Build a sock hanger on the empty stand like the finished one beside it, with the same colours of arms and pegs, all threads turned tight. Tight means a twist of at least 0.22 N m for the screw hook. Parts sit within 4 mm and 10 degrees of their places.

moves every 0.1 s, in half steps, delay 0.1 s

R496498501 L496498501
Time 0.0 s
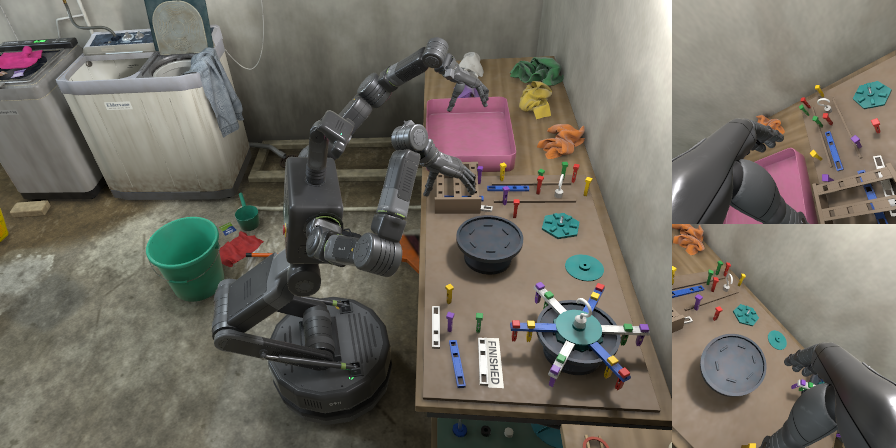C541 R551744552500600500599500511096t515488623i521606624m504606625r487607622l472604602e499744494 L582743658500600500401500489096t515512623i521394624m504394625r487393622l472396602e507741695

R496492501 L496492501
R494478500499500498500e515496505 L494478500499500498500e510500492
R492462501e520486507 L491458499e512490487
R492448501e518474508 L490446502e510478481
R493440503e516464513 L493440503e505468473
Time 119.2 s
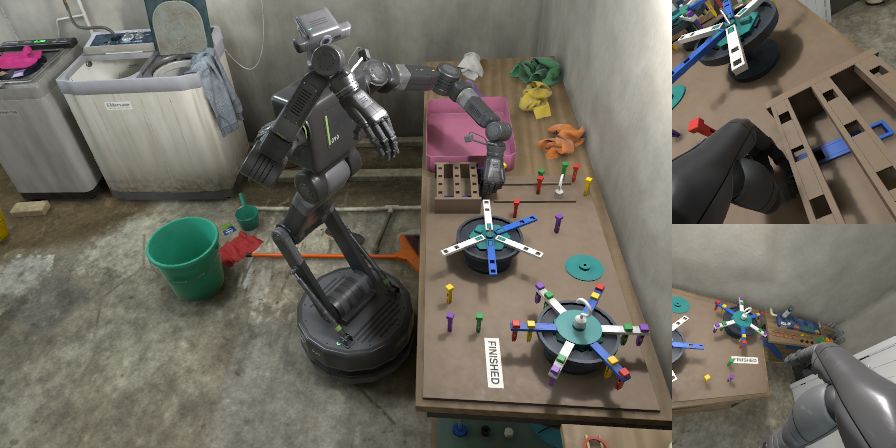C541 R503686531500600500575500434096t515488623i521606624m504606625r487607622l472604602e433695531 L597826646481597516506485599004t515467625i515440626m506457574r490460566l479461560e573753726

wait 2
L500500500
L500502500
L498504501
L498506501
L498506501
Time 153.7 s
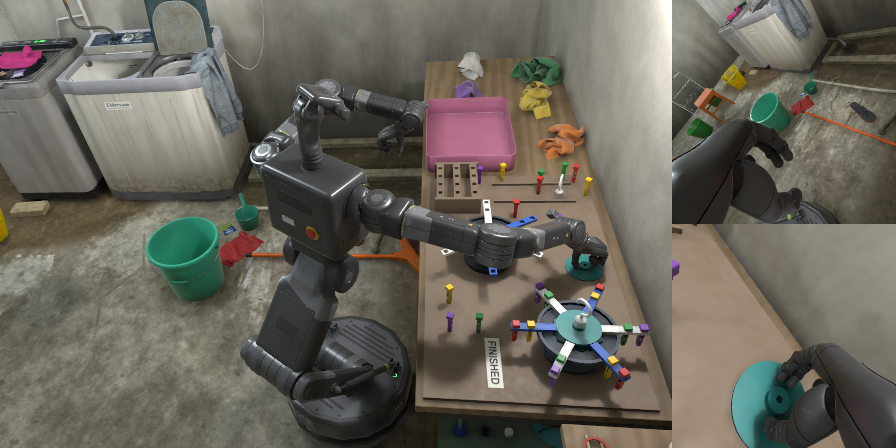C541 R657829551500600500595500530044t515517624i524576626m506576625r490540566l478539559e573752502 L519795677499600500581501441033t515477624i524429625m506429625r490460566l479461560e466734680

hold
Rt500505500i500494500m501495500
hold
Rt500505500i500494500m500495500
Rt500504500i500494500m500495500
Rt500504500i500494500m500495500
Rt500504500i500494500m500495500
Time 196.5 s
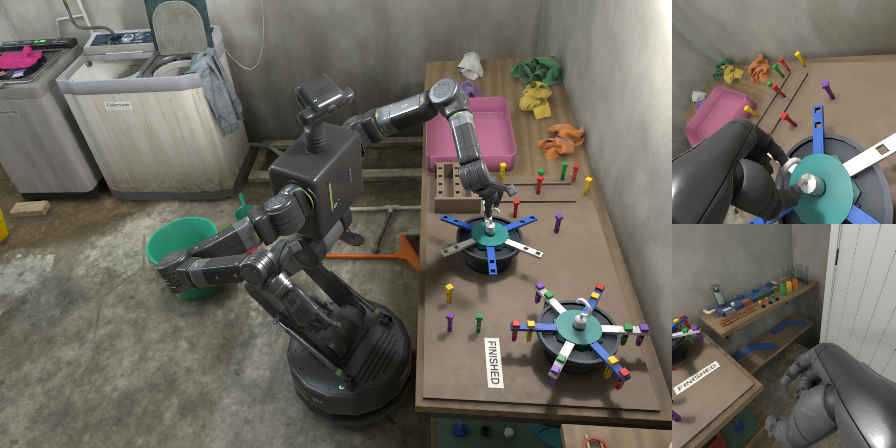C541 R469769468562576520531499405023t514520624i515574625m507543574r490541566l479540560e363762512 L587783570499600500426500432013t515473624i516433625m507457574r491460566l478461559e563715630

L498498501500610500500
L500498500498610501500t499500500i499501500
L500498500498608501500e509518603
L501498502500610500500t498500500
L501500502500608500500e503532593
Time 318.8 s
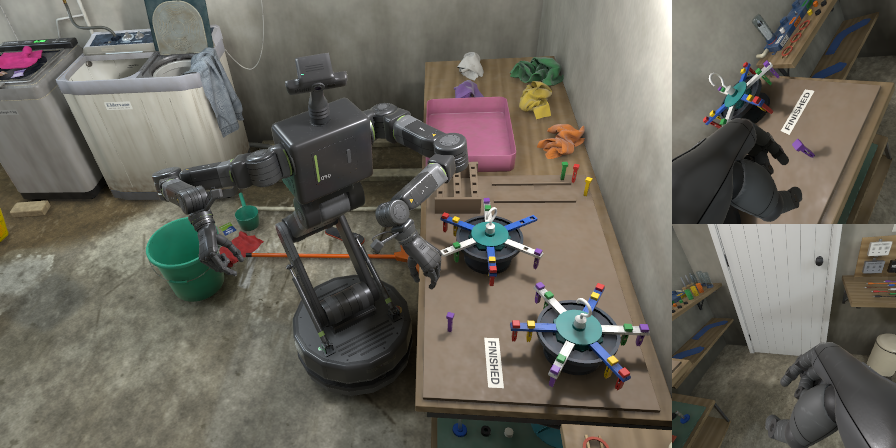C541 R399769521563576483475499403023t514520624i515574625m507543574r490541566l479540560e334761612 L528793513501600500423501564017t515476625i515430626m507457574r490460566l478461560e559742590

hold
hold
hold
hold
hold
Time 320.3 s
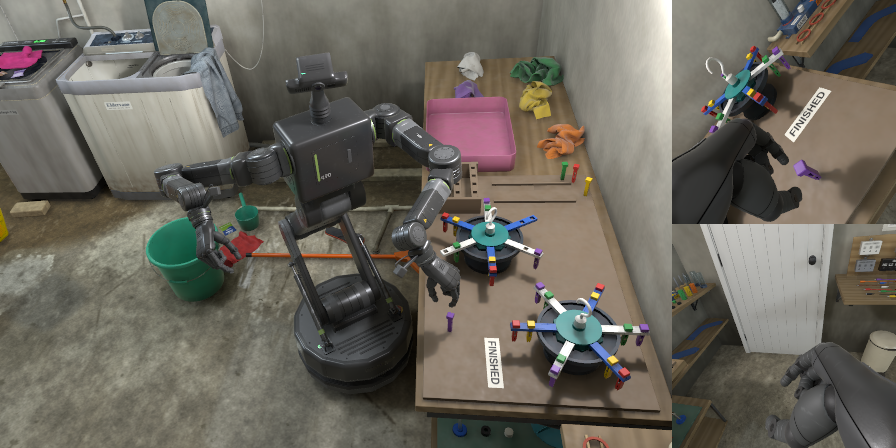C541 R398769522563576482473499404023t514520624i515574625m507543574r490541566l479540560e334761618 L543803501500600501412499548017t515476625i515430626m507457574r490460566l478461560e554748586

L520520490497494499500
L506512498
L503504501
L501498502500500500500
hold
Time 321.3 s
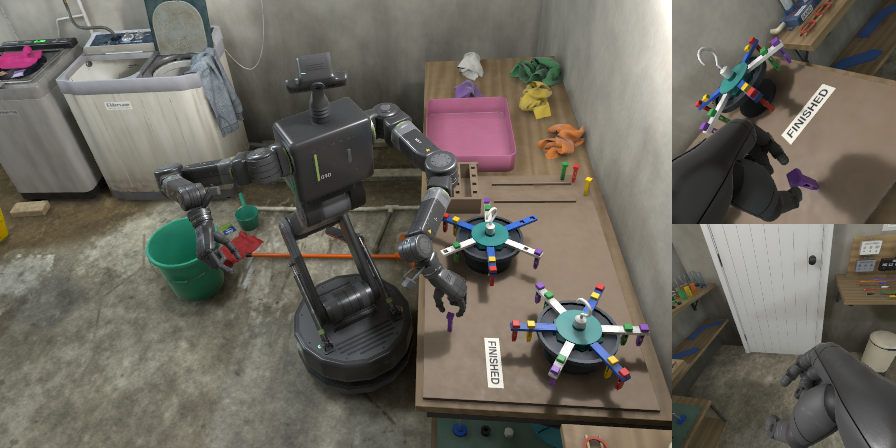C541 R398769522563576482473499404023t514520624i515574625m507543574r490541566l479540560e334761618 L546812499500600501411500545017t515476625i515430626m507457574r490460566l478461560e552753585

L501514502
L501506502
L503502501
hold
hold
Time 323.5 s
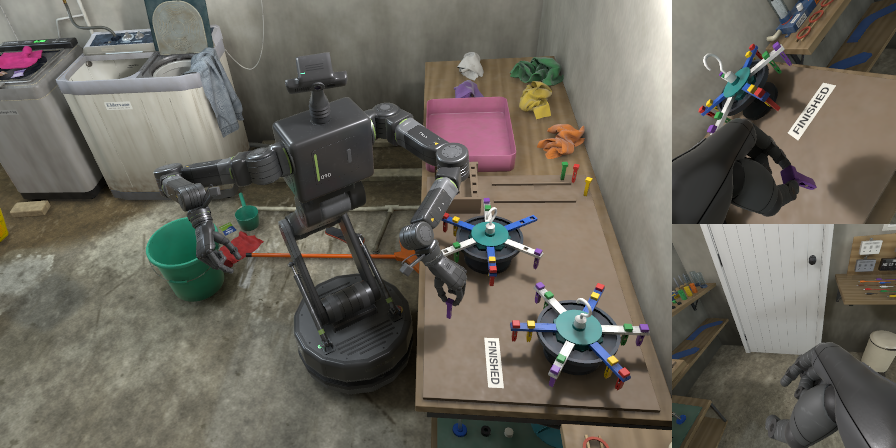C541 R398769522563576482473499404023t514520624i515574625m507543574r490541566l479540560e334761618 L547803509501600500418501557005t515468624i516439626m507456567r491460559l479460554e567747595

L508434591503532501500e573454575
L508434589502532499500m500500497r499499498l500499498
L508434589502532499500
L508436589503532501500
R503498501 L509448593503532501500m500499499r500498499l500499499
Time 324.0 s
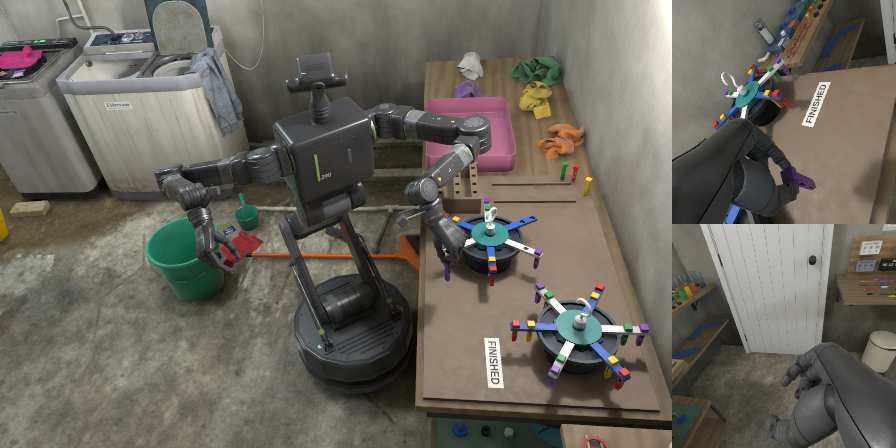C541 R398769522563576482473499404023t514520624i515574625m507543574r490541566l479540560e334761618 L548787531501600500436501577005t515468624i515439625m507456564r490459557l479459551e584738614

L509470599502534499500
L510494595500534500500
L509508582501530502500e535508587
L508516555503520501500
L504518528503510501500
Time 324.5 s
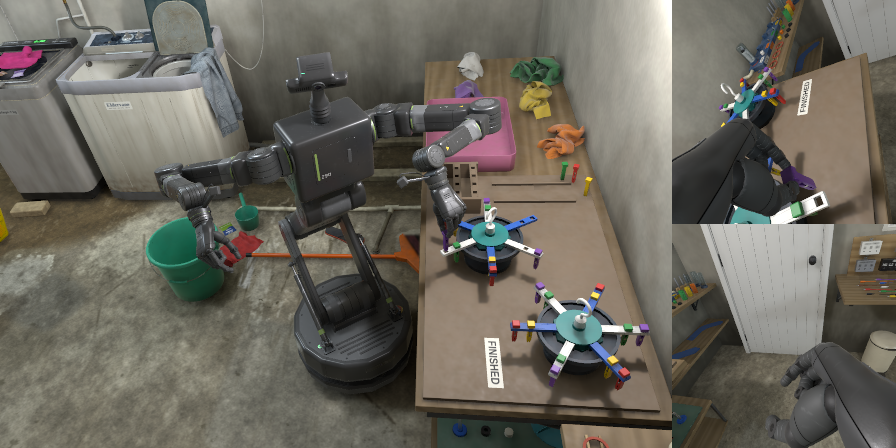C541 R398769523563576482473499404023t514520624i515574625m507543574r490541566l479540560e334761618 L550783553502600499458501591006t515468624i515439625m507455563r490458556l478458551e593739636

L501518508
hold
L501504497500500500500
hold
L502500499
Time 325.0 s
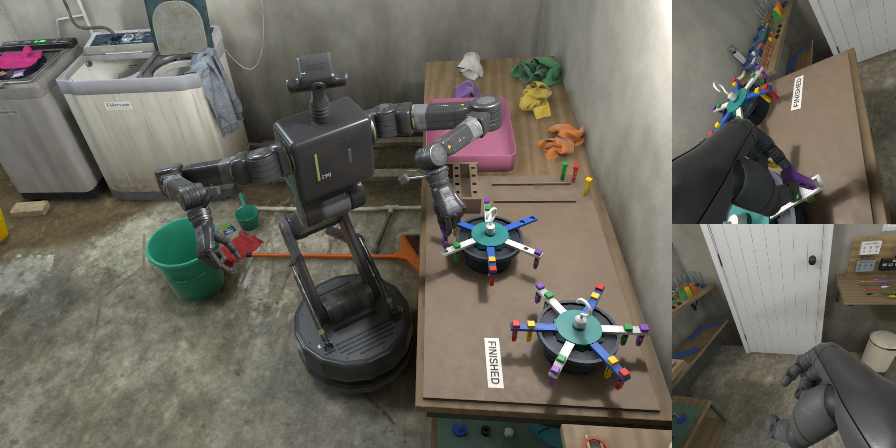C541 R398769523563576482473499404023t514520624i515574625m507543574r490541566l479540560e334761618 L550785556501600500461500592006t515468624i515439625m507455563r490458556l478458551e594740637

hold
hold
L503500497
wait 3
L506502498498500501500
L505504496496500501500
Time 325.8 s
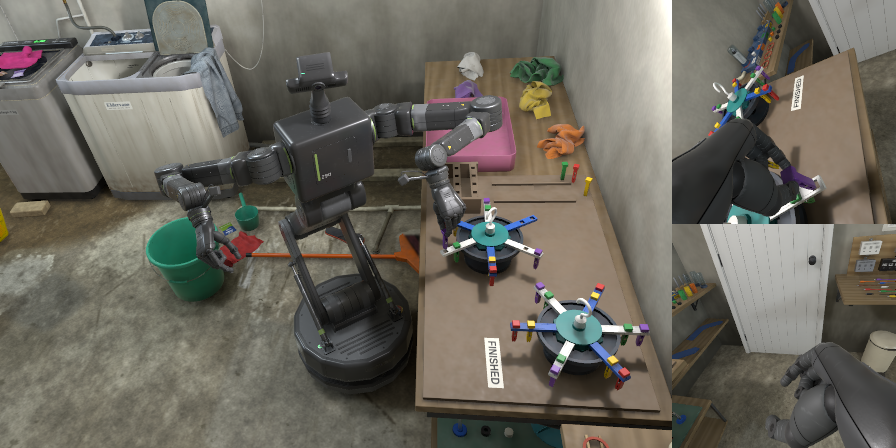C541 R398769523563576482473499404023t514520624i515574625m507543574r490541566l479540560e334761618 L550785555501600500461501592006t515468624i515439625m507455563r490458556l478458551e594740637

L506508498
L504510499
L504512499
L502514499
L502522499
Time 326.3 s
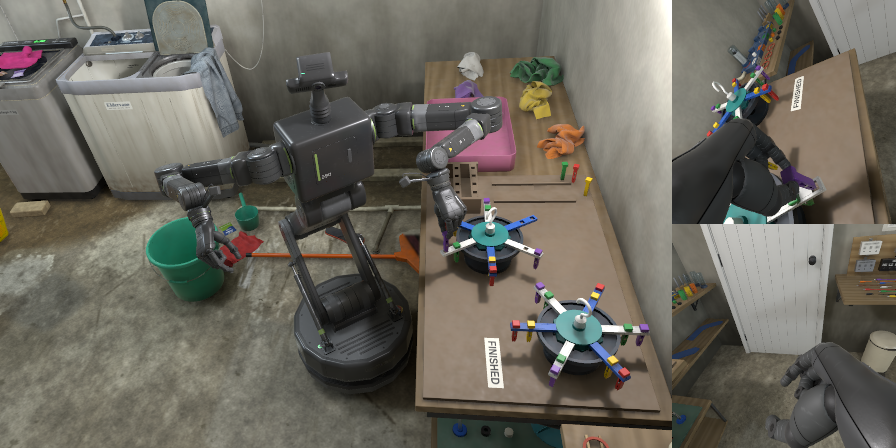C541 R398769523563576482473499404023t514520624i515574625m507543574r490541566l479540560e334761618 L551788555501600498461502592006t515468624i515439625m507455563r490458556l478458551e594742638

L502534499
L502548499
L502556499
L503554501
L502544499
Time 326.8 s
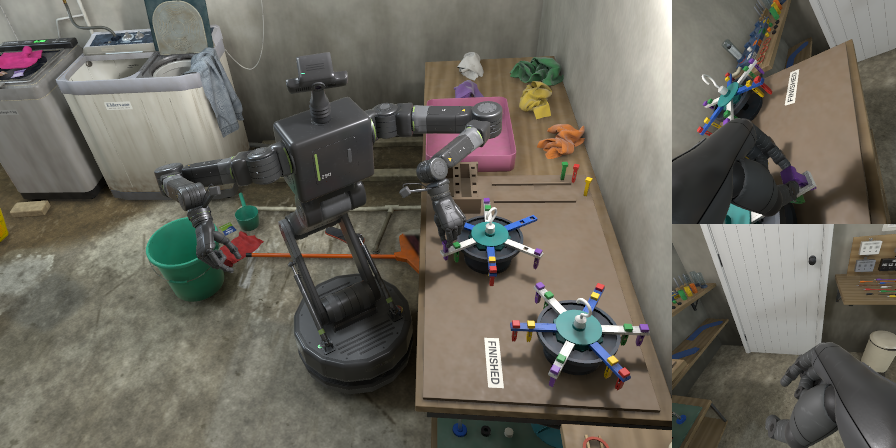C541 R398769523563576482473499404023t514520624i515574625m507543574r490541566l479540560e334761618 L551799555501600499461502592006t515468624i515439625m507455563r490458556l478458551e594747637

L502528499
L502516499
hold
hold
L502500499
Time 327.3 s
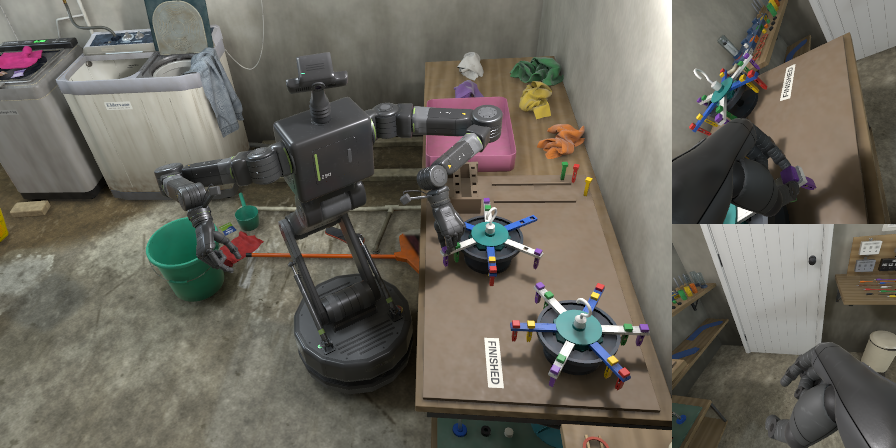C541 R398769523563576482473499404023t514520624i515574625m507543574r490541566l479540560e334761618 L551804555501600498461502592006t515468624i515439625m507455563r490458556l478458551e594749637

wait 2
Lt501494499i501506499
L502498499t500501500i500501500
Li500499500
Lt500502500i500499500
Lt500501500i500498500
Lt500502500i500497500
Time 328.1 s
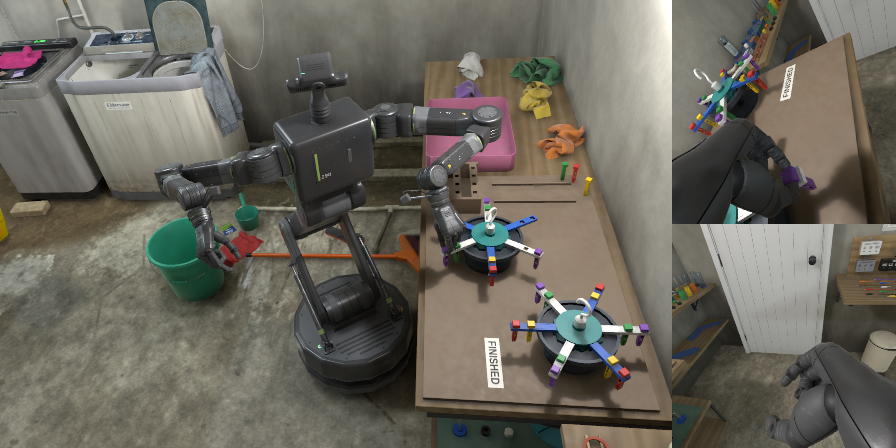C541 R398769523563576482473499404023t514520624i515574625m507543574r490541566l479540560e334761618 L551803555501600498461502592009t515470625i515437626m507455563r490458556l478458551e594749637

Lt500506500i500494500m500501504r500500503l500502503
Lt500505500r500501504l500501503
Lm500502508r500502507l501502506
Lm499501507l500501504
Lm499500506r500500504l500500503
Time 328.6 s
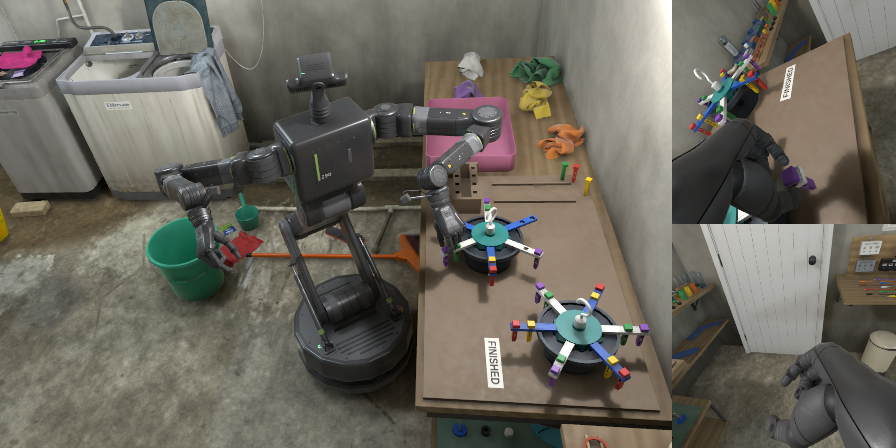C541 R398769523563576482473499404023t514520624i515574625m507543574r490541566l479540560e334761618 L551803555501600498461502592016t515475625i515431626m507458570r490460562l479460556e594749637

Lr500500502l500500502
Lm500499502r500500502
L502498499r500500502
L502482499r500500502l500500501e501484502
L502456499
L511428507500496500500l500501501
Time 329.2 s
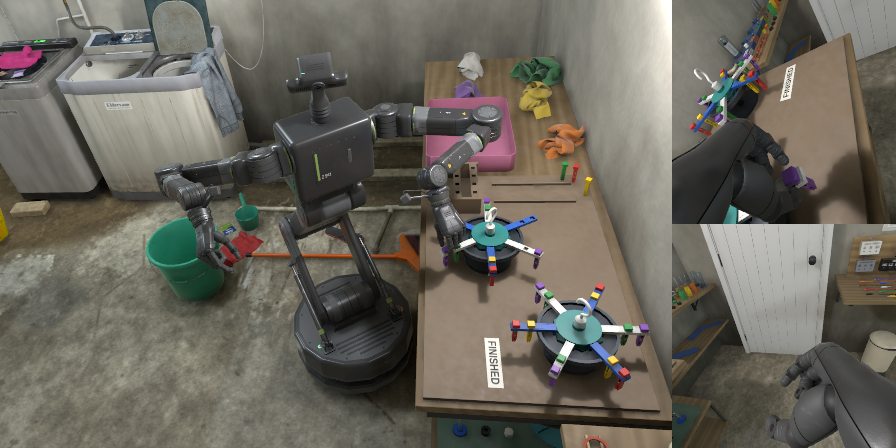C541 R398769523563576482473499404023t514520624i515574625m507543574r490541566l479540560e334761618 L551801555501600498461502592017t515476625i515431626m506457574r490459566l478460558e594747637

L527410520501488502500
L542404533501480502500l501501501
L554408542500474500500
L565418548500470500500e504468556
L573432552502466499500
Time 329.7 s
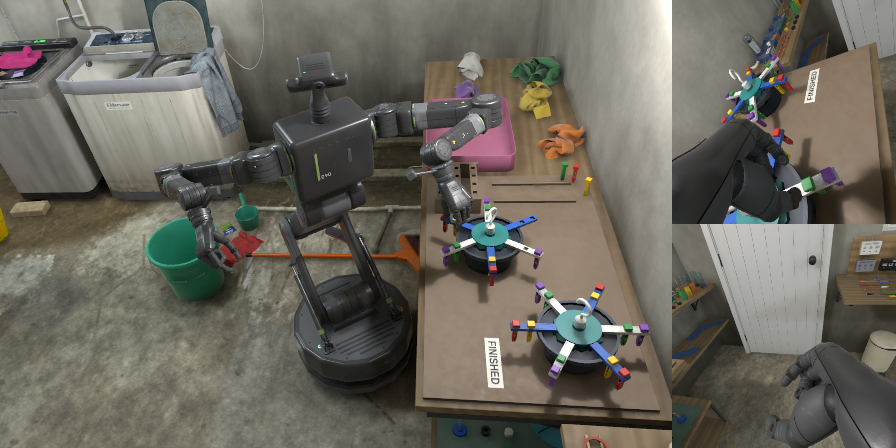C541 R398769523563576482473499404023t514520624i515574625m507543574r490541566l479540560e334761618 L559779562501600498448502585017t515476625i515431626m506457574r490459566l479461560e596739647

L579452558503462501500
L586474564503458501500
L594492569500456500500
L594500569500456500500
L594504569502456499500
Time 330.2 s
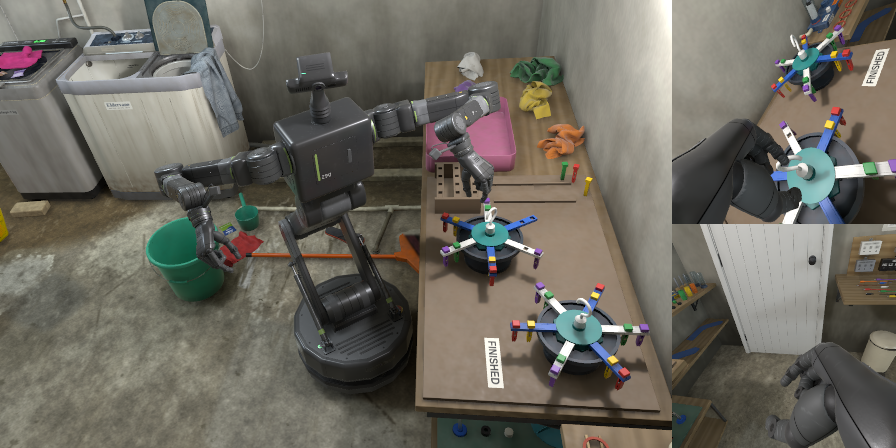C541 R398769523563576482473499404023t514520624i515574625m507543574r490541566l479540560e334761618 L578771576501600499424501565017t515476625i515431626m506457574r490459566l479461560e596739661

L594508569502454499500
L592516568502454499500
L589526567500456500500
L589532567500458500500
L589534567502458499500
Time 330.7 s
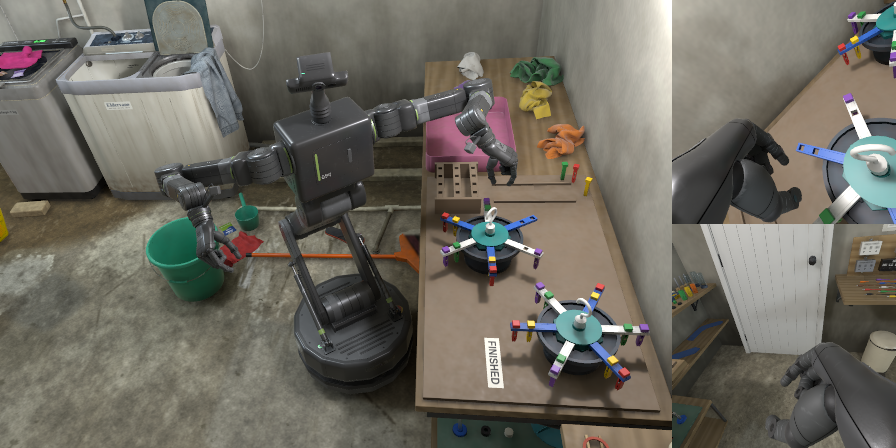C541 R398769523563576482473499404023t514520624i515574625m507543574r490541566l479540560e334761618 L600774594500600499405501532017t515476625i515431626m506456574r490459566l479461560e595745677

L589532567502456499500
L588532565500456500500
L588534565500456500500
L589534567500456500500
L587534566502458499500
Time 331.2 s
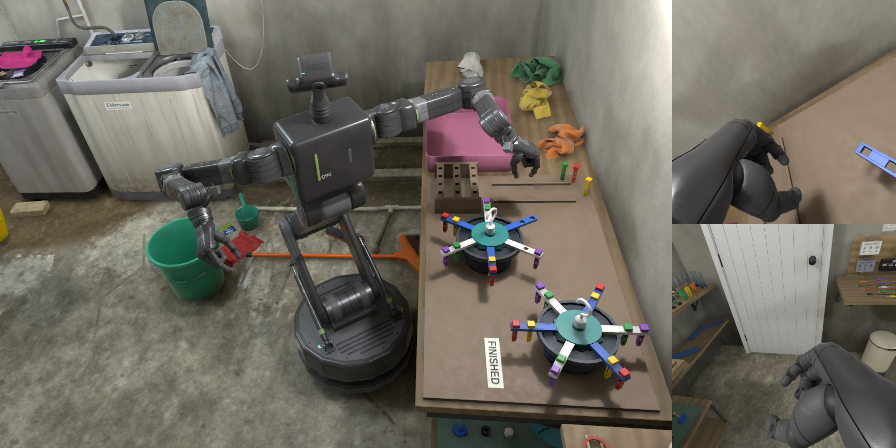C541 R398769523563576482473499404023t514520624i515574625m507543574r490541566l479540560e334761618 L625783613500600499400500491017t515476625i515431626m506456574r490459566l479461560e591749689

L589532567502458499500
L588532565500458500500
L589532567500456500500
L587532566500456500500
L586532564501456497500
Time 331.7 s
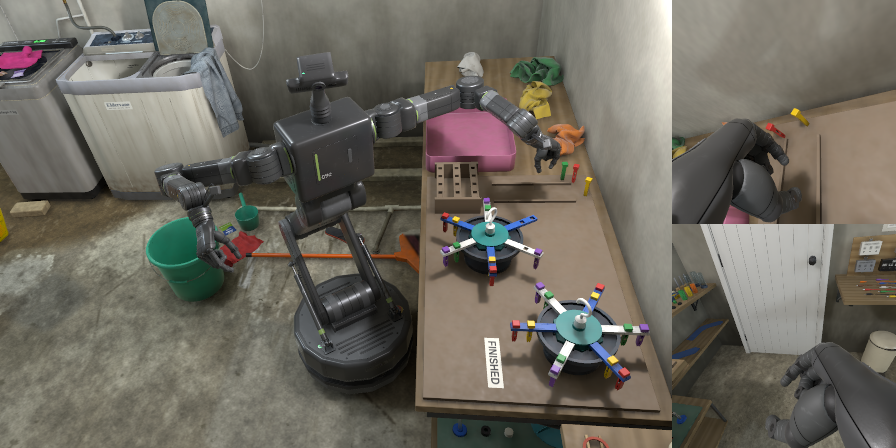C541 R398769523563576482473499404023t514520624i515574625m507543574r490541566l479540560e334761618 L647792630499600500411499455017t515476625i515431626m506456574r490459566l479461560e591750690

L588532565501456497500
L588532565501458497500
Re499500503 L588532565500458500500e514492458
L587530566500458500500e519492444
L580528560499460498500e520492433
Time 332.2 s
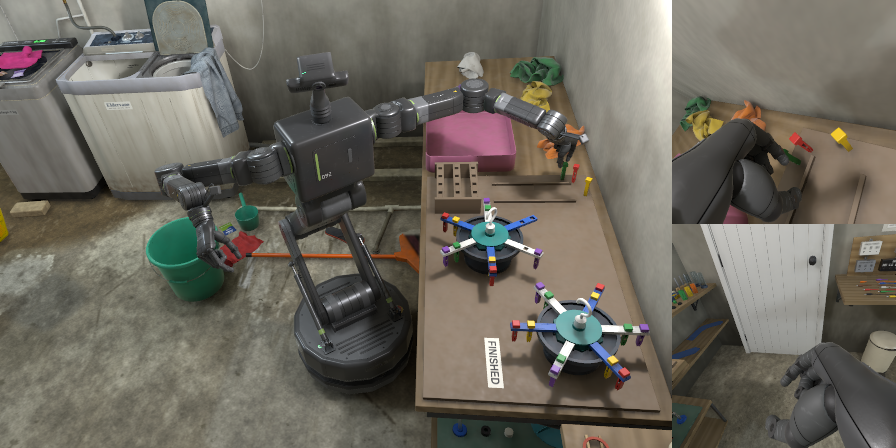C541 R398769523563576482473499404023t514520624i515574625m507543574r490541566l479540560e334761617 L667800645499600500431499428017t515476625i515431626m506456574r490459566l479461560e593750683

L568528549501466497500
L549520533501476497500
L528520517502486499500
L512514504
hold
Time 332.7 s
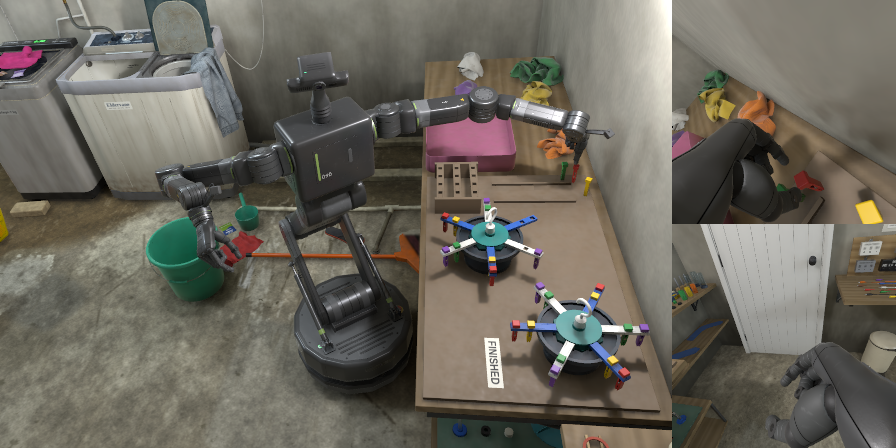C541 R398769523563576482473499404023t514520624i515574625m507543574r490541566l479540560e334762617 L682806657500600499451499413017t515476625i515431626m506456574r490459566l479461560e597750667

hold
hold
hold
L499498496
L498498494
L496498495
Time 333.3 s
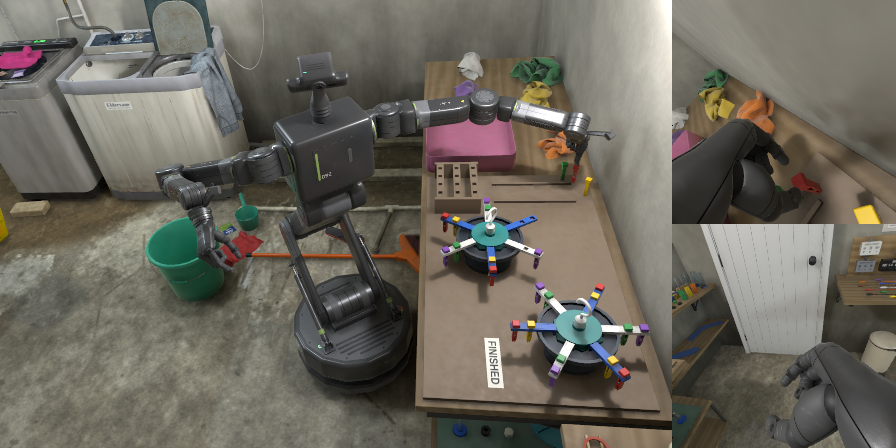C541 R398769523563576482473499404023t514520624i515574625m507543574r490541566l479540560e334762617 L682807657500600500452500412017t515476625i515431626m506456574r490459566l479461560e597750666

hold
hold
hold
L499516496
L497530497500502500500
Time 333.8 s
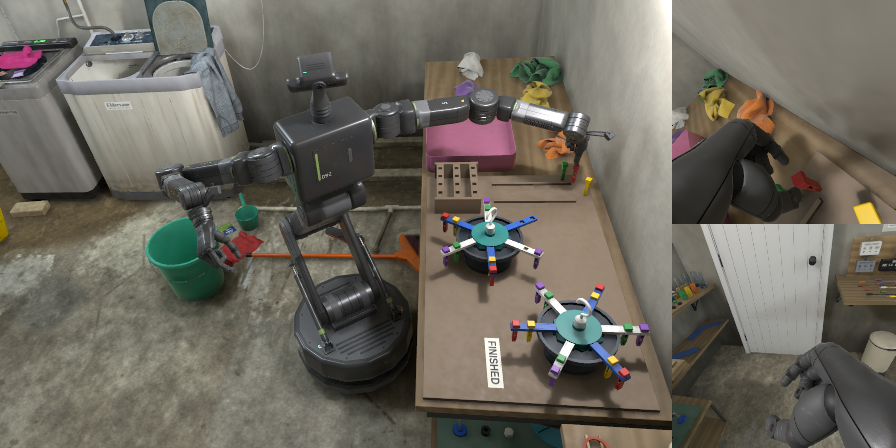C541 R398769523563576482473499404023t514520624i515574625m507543574r490541566l479540560e334762617 L682807657500600500452500413017t515476625i515431626m506456574r490459566l479461560e597750666

L497534497
L499524498
L501514497
L501506497
hold
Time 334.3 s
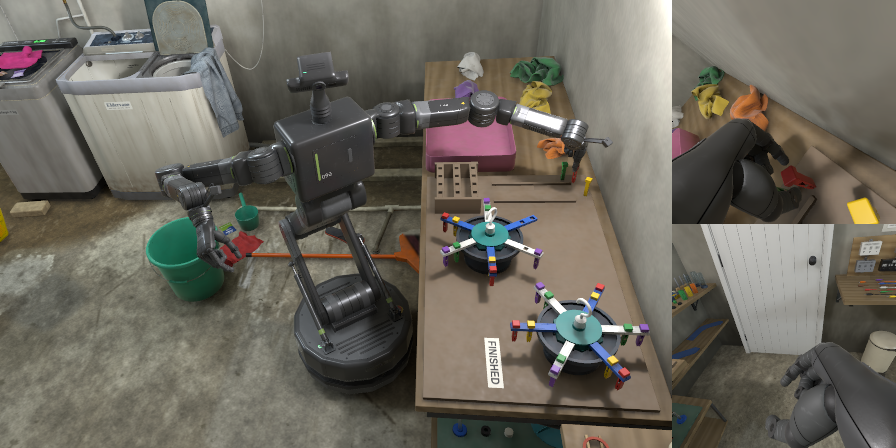C541 R398769523563576482473499404023t514520624i515574625m507543574r490541566l479540560e334762617 L681814657500600500451500413017t515476625i515431626m506456574r490459566l479461560e597753666

hold
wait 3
L497498499
hold
hold
hold
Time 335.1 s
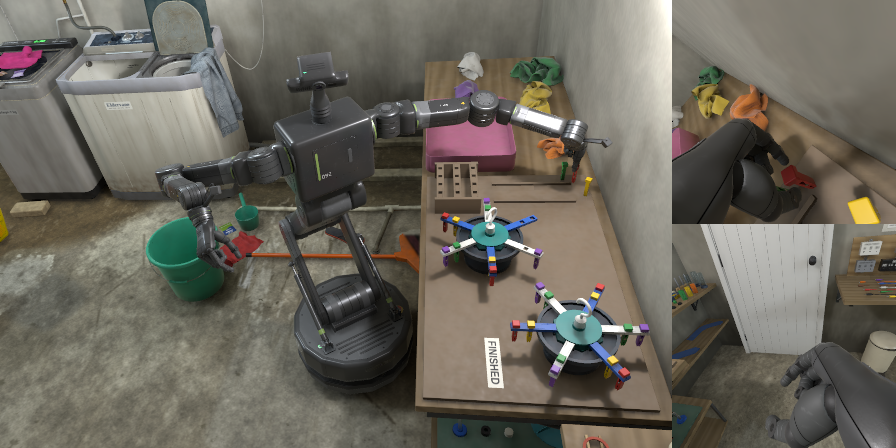C541 R398769523563576482473499404023t514520624i515574625m507543574r490541566l479540560e334762617 L681814657500600500451500413017t515476625i515431626m506456574r490459566l479461560e597753666

Lt500497500i499505500
Lt500494500i500507500
Li500508500
Lt500495500i501508500
Lt500495500i501508500
Lt500498500i500504499
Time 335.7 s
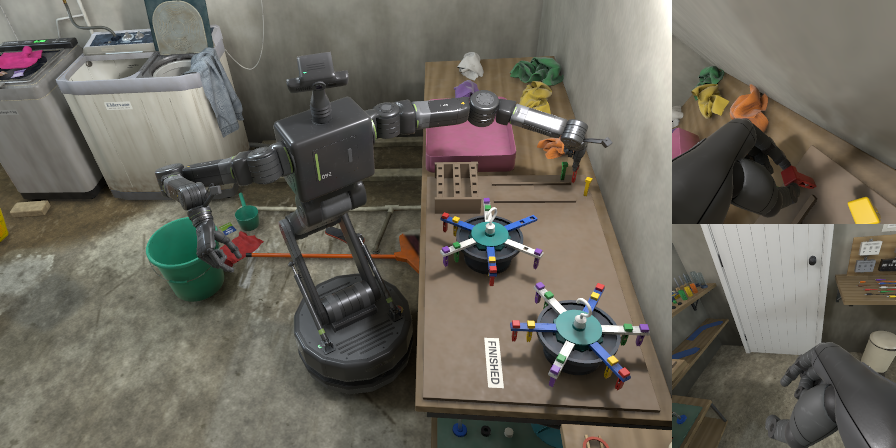C541 R398769523563576482473499404023t514520624i515574625m507543574r490541566l479540560e334762617 L681814657500600500451500413008t515470625i516439627m506456574r490459566l479461560e597753666

Lt501494498i501508497m500500499r500500499l500500499
Lt501489496i502511495m500500497r500500497l500500497
L501494497t501487496i502512496l501500497
L501468497i502511496m500500497r500500497
L499436496m500500497r500500497l501499497
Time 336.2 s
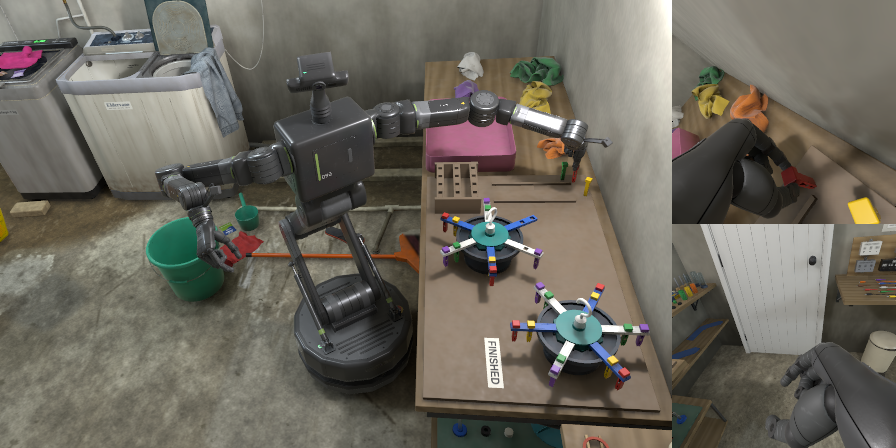C541 R398769523563576482473499404023t514520624i515574625m507543574r490541566l479540560e334762617 L681814657500600500451500413006t515470624i516441626m506456571r490460564l479461557e597753666

L495406493500504500500m500500497
L487398483500512500500m500500497r500500497
L471422462500532500500t502488497m500500497r500500497l500500498
L453454438500552500500
L440474424500566500500m500500497r500499497l500500498
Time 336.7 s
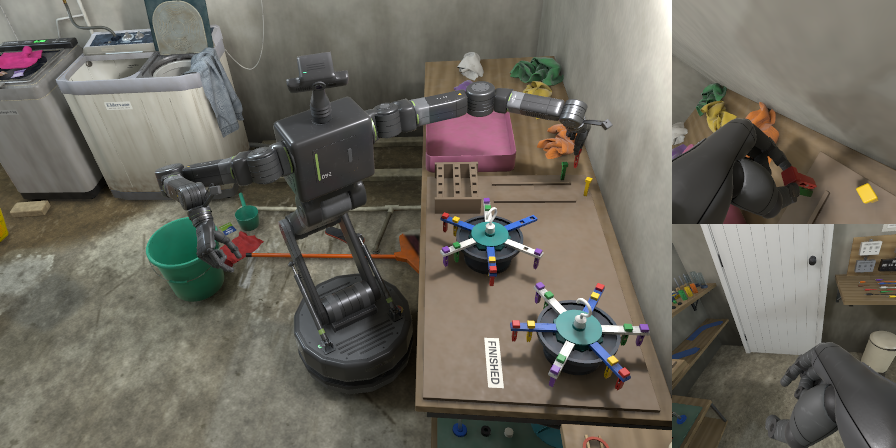C541 R398769523563576482473499404023t514520624i515574625m507543574r490541566l479540560e334762617 L678794652500600499439499421007t515470624i516441626m506456567r491460560l479460554e596747673

L435480418500570500500
L434482414500572500500m500500497l500499499
L435482413500574500500m500499498r499499498l500499499
L434482414501574502500
L434482414501574502500
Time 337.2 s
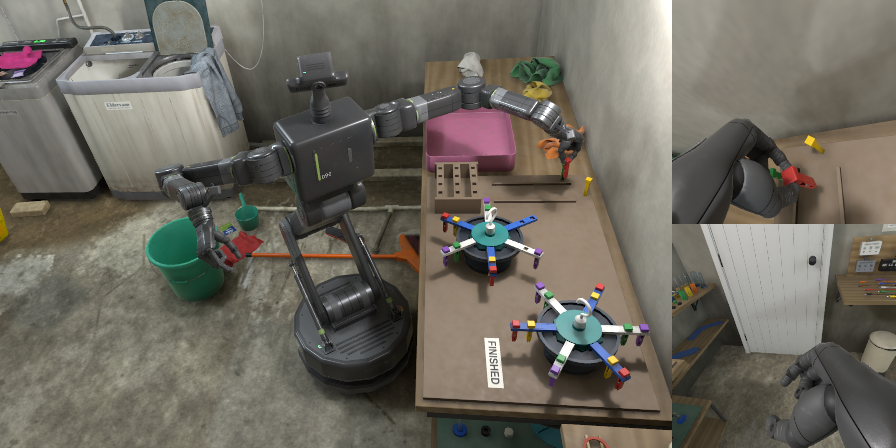C541 R398769523563576482473499404023t514520624i515574625m507543574r490541566l479540560e334762617 L662789633501600500404501471007t515470624i516441626m506455563r490458557l479459552e591749688

L434482416501572502500r500499499l500499499
L435482418498572501500
L434482416498572501500
L435484418500572500500
L436482415500572500500
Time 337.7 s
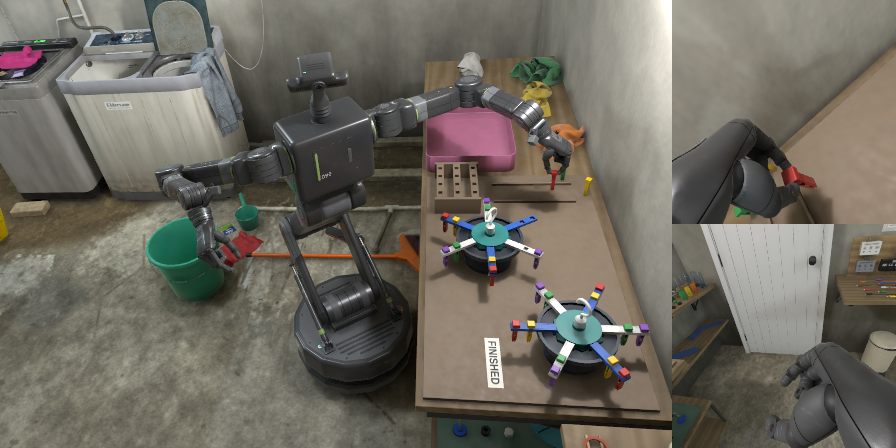C541 R398769523563576482473499404023t514520624i515574625m507543574r490541566l479540560e334762617 L645784612501600500405501532007t515470624i516441626m506455563r490457556l478458550e590749691

L436484415500572500500
L436486415498572501500
L435492418499572503500
L443500427501564502500
Re499500503 L453508437500554500500e510488471
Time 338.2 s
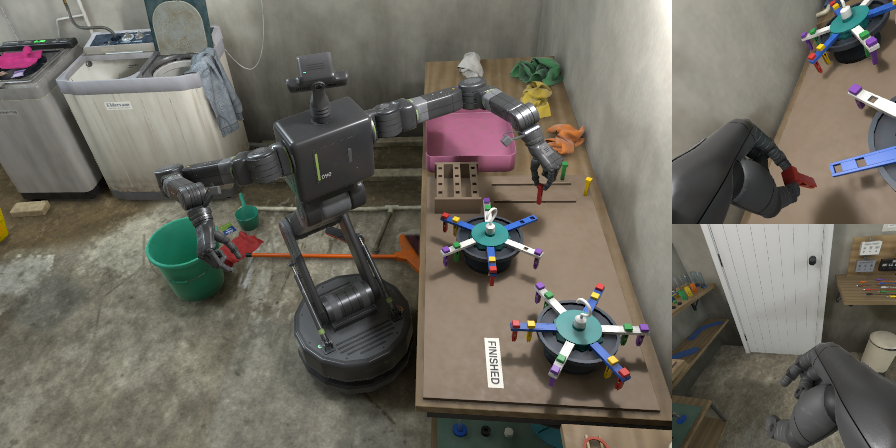C541 R398769523563576482473499404023t514520624i515574625m507543574r490541566l479540560e334762617 L627782590500600500446500584007t515470624i516441626m506455563r490457556l478458550e593748684

L469516458498536501500
L485520478498518501500
L495520493
hold
hold
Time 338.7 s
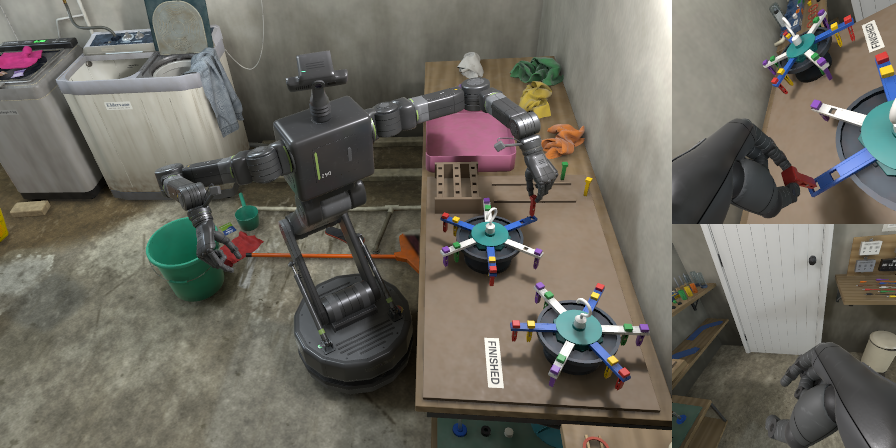C541 R398769523563576482473499404023t514520624i515574625m507543574r490541566l479540560e334762617 L623785584500600499461501592007t515470624i516441626m506455563r490457556l478458550e594747681

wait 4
L502500499
hold
hold
L501500497
hold
hold
L503502497504500499500
L504504494506498500500
L502506495
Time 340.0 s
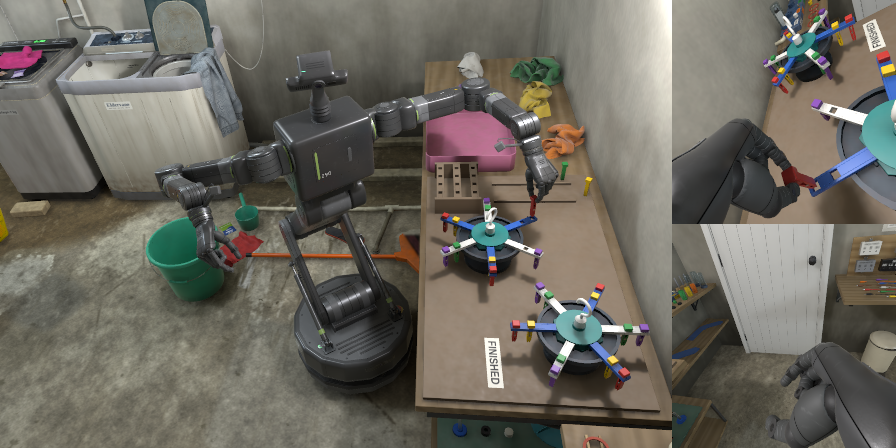C541 R398769523563576482473499404023t514520624i515574625m507543574r490541566l479540560e334762617 L624786584500600500461500592007t515470624i516441626m506455563r490457556l478458550e594747681

L500508496
L501510497t502487496i501510497
L501510497
L501512497
L501512497
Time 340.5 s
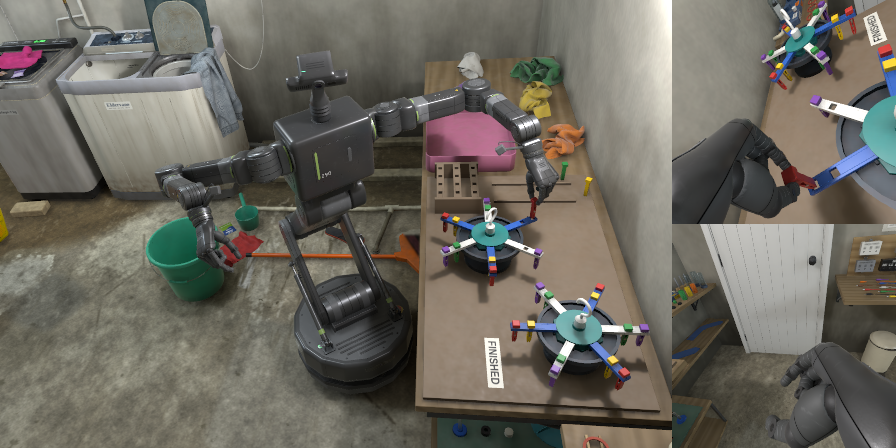C541 R398769523563576482473499404023t514520624i515574625m507543574r490541566l479540560e334762617 L624788584500600502460498592007t516469624i515440626m506455563r490457556l478458550e594747680

hold
L499504498
hold
hold
hold
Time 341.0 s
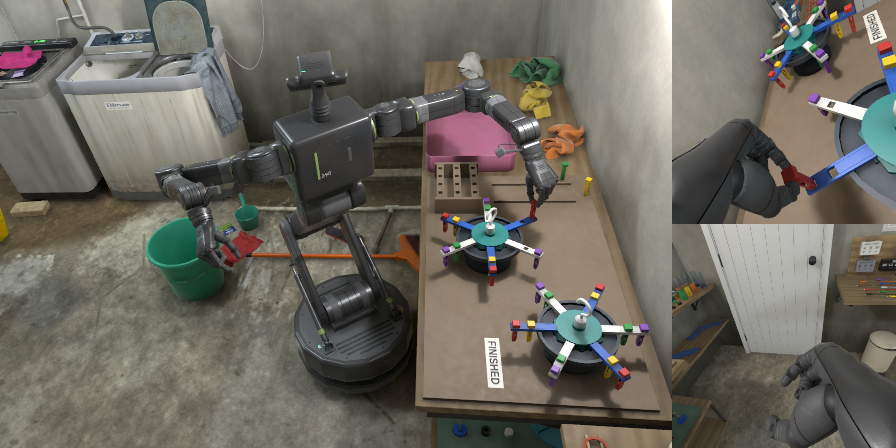C541 R398769523563576482473499404023t514520624i515574625m507543574r490541566l479540560e334762617 L624790584500600502460498592006t516469624i515440626m506455563r490457556l478458550e594747680

L502520499
L502540499t501489497i502512496
L501554497
L501552497
L499542498
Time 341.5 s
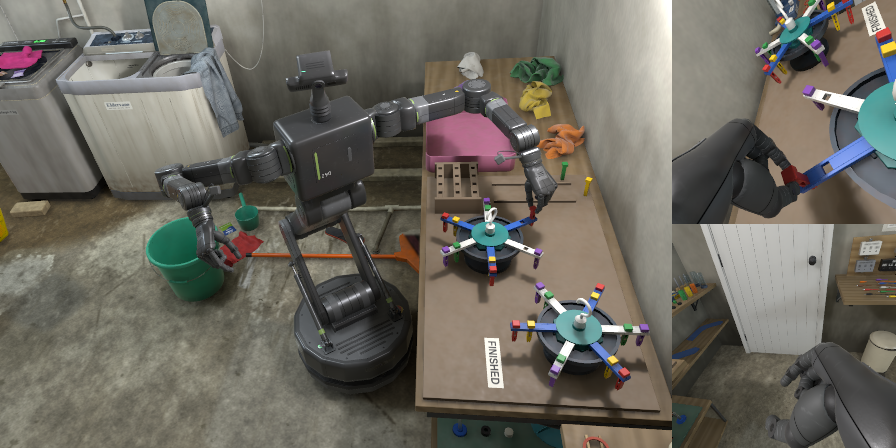C541 R398769523563576482473499404023t514520624i515574625m507543574r490541566l479540560e334762617 L624799584500600502460498592007t516469624i516440626m506455563r490457556l478458550e594749680

L499532498
L499520498
L501512497
hold
hold
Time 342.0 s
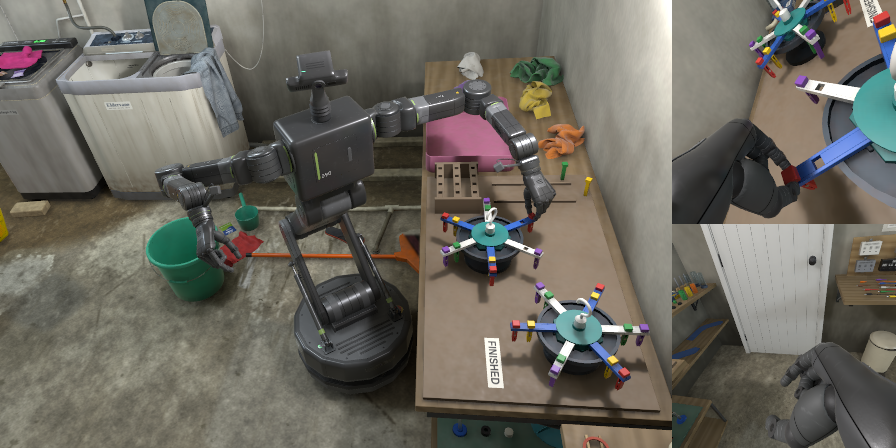C541 R398769523563576482473499404023t514520624i515574625m507543574r490541566l479540560e334762617 L624804584500600502460498592007t516469624i516440626m506455563r490457556l478458550e594749680

hold
Lt500492498i501509497
Lt500497499i500503499
L501498497t500501500i500499500
Lt500501500i500499500
Lt500502500i500498500
Lt500502500i499498500
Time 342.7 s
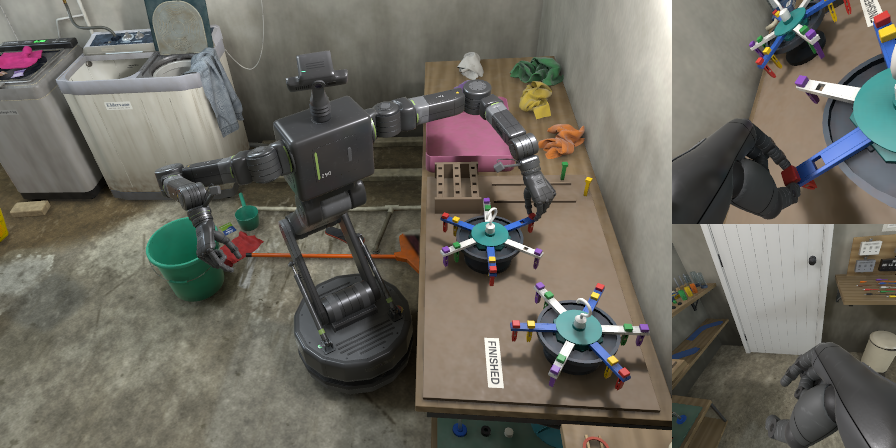C541 R398769523563576482473499404023t514520624i515574625m507543574r490541566l479540560e334762617 L624803584500600502460498592009t516471624i515438626m506455563r490457556l478458550e594749680

Lt500506500i499493500m500500502r500501502l500501501
Li500492499m500499504r500503503l501503503
Lt500503500i500494499m500501506r500502506l500501504
Li500498500m500501503r500501504l500501503
Lt500499500m500503505r500500503l500500505
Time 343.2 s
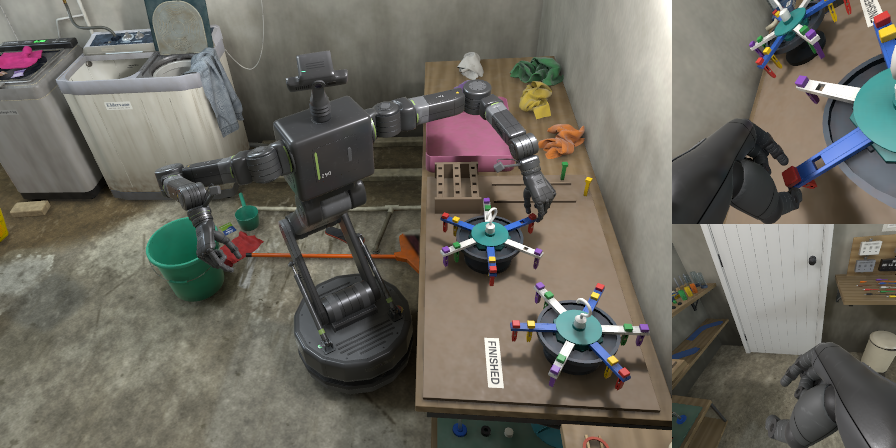C541 R398769523563576482473499404023t514520624i515574625m507543574r490541566l479540560e334762617 L624803584500600502460498592018t515476624i515430625m507456568r490460561l478460554e594749680

L499498498m500501504r500499504
L499492498m500500505r500500504l501500504
L501468497m500500502
L507448502502500499500m500500502r500500502
L535450525502494495500
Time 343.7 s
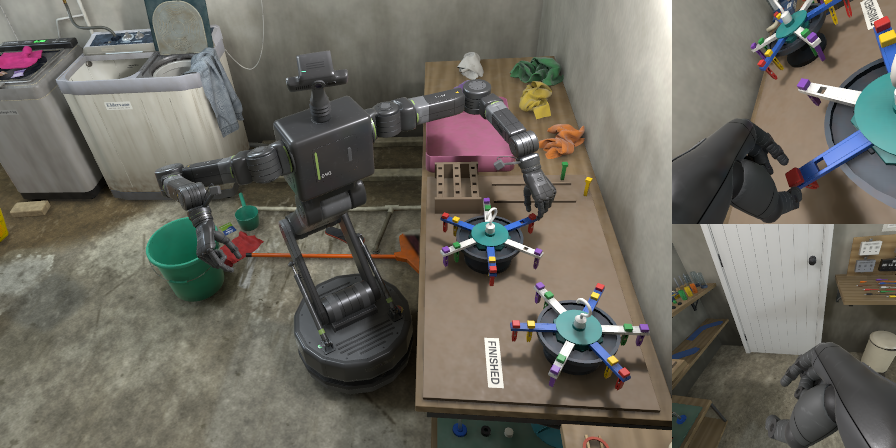C541 R398769523563576482473499404023t514520624i515574625m507543574r490541566l479540560e334762617 L624798584500600502460498592017t515476624i515430626m507457573r490460565l479461559e594749681

L565472553504486492500
L586494570505480490500
L591508573507480489500
L591516573507480489500
L589518571507480489500
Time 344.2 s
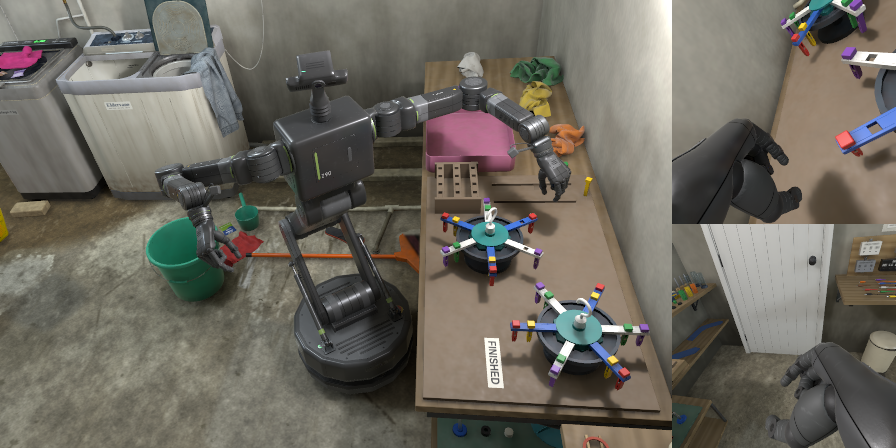C541 R398769523563576482473499404023t514520624i515574625m507543574r490541566l479540560e334762617 L641796599507600506449498586017t515476624i515430626m507457574r490460566l479460559e592749686

L589518571506480487500
L589518571508480488500
L589520571508480488500
L589518571508480488500
L588518570509480490500
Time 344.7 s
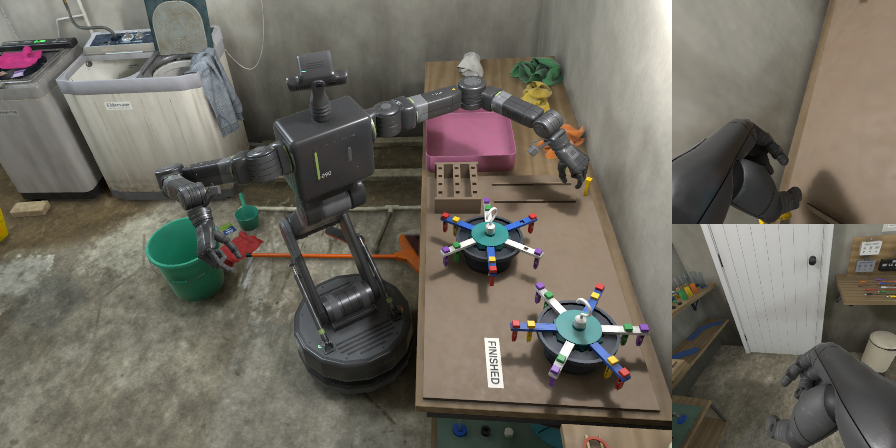C541 R398769523563576482473499404023t514520624i515574625m507543574r490541566l479540560e334762617 L664801618514598514434499575017t515476624i515430626m507457574r490460566l479460559e591749688

L585518567509480490500
L576518559507482491500
L561518550505486492500
L539518530504490494500
L520518514
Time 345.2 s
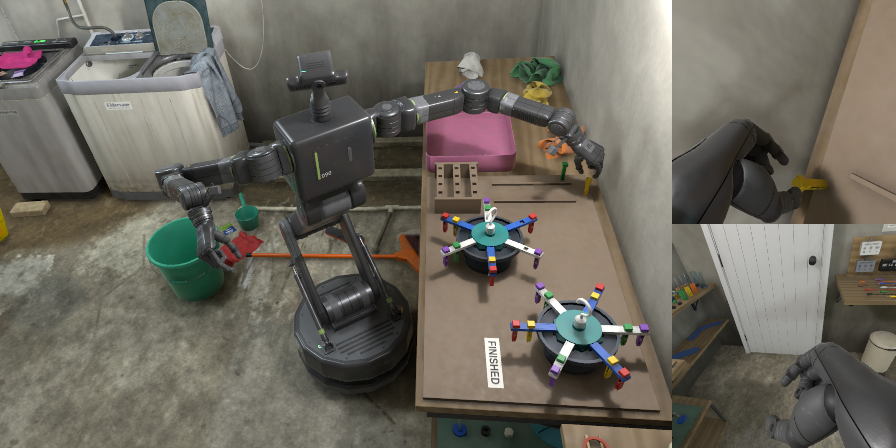C541 R398769523563576482473499404023t514520624i515574625m507543574r490541566l479540560e334762617 L684806634518596522423500564017t515476624i515430626m507457574r490460566l479460559e593751683

L504512500
hold
L499498498
hold
hold
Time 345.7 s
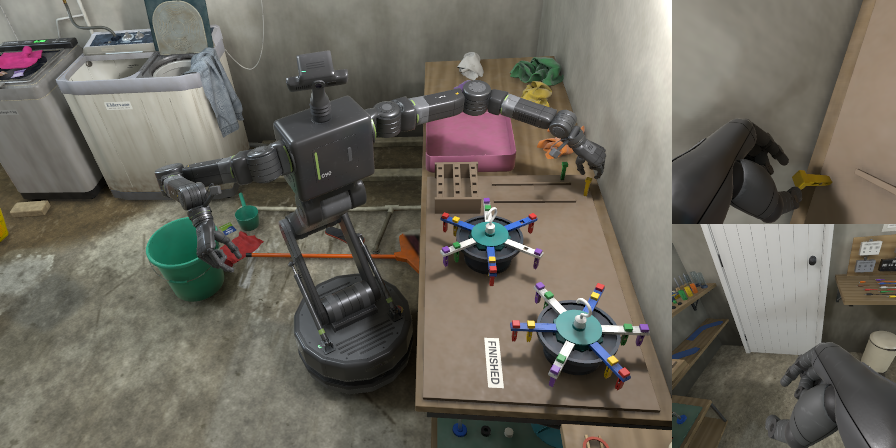C541 R398769523563576482473499404023t514520624i515574625m507543574r490541566l479540560e334762617 L684808635519595523423500564017t515476624i515430626m507457574r490460566l479460559e593751682

L502514499500498500500
L505530502500496500500
L507534506
L504524505
L501512502
